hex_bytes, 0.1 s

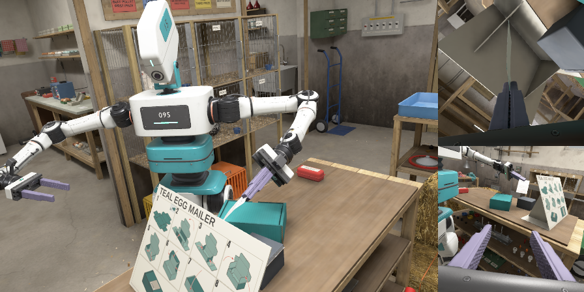R -634 489 1018, 96 18 -22, -22 0 -98, 72. L 37 446 796, -63 27 -73, 60 77 -23, 0. Base. Camera 671, -4 34 94, 99 10 0

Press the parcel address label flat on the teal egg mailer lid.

80180180B8008008006F9800800800800800800F8D7947FD898
